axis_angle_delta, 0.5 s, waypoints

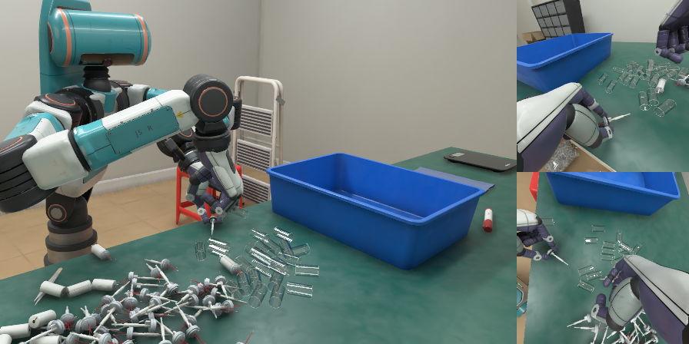R 469 -398 103, -53 4 -85, 85 12 -52, 2, tips 17 33 104, 18 63 104, 6 36 86, -9 31 78, -18 32 70. L 463 -244 23, 2 -53 -85, -100 -4 1, 0, tips 15 -33 122, 16 -63 122, 7 -32 72, -8 -29 68, -16 -30 60. Camera 603 -1140 413, -4 95 -29, 100 6 3

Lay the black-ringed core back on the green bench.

right position: 0.0 0.0 0.0; rotation: -0.09 -0.17 0.98 0.4; gripper: 0.2; thumb: 0.0 0.0 0.0; index: 0.0 0.1 0.0; middle: 0.0 0.0 0.0; ring: 0.0 0.0 0.0; little: 0.0 0.0 0.0
left position: 0.0 0.0 -0.8; rotation: -0.28 -0.96 0.05 0.2; thumb: 0.1 -0.9 -0.3; index: 0.1 0.7 -0.1; middle: 0.0 0.0 0.0; ring: 0.0 0.0 -0.3; little: 0.1 0.0 0.2
